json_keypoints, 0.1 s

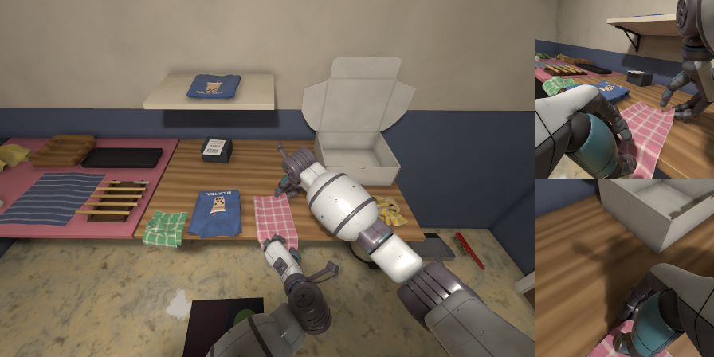R 818 -58 817, 11 53 -84, 50 -76 -41, 22, tips 21 37 153, 30 79 154, 6 79 155. L 585 -61 807, 68 -22 -70, -52 -82 -25, 22, tips 21 -37 153, 30 -79 154, 6 -79 154. Base. Head 0 43. Camera 166 0 1503, 73 0 -68, 0 -100 0
{"right": {"points": [803.9, -121.3, 917.9, 807.0, -41.5, 825.8, 828.1, -73.7, 808.4], "thumb": [21.5, 36.6, 153.3], "index": [29.7, 79.4, 154.4], "middle": [5.7, 79.2, 154.6]}, "left": {"points": [503.0, -34.6, 890.3, 573.9, -78.3, 801.4, 595.7, -43.8, 811.8], "thumb": [21.0, -36.8, 153.4], "index": [30.1, -79.3, 154.4], "middle": [6.1, -79.4, 154.1]}, "base": [0.0, 0.0, 0.000], "head": [-0.001, 0.752]}

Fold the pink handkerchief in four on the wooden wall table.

{"right": {"points": [810.4, -127.5, 921.2, 813.4, -47.7, 829.1, 834.7, -80.2, 811.6], "thumb": [21.4, 36.8, 153.3], "index": [29.7, 79.7, 154.4], "middle": [5.8, 79.8, 154.6]}, "left": {"points": [495.5, -39.2, 890.9, 566.4, -82.8, 802.0, 588.1, -48.4, 812.3], "thumb": [21.0, -36.2, 152.9], "index": [30.0, -80.0, 154.7], "middle": [6.0, -79.2, 154.0]}, "base": [0.0, 0.1, 0.000], "head": [-0.003, 0.752]}
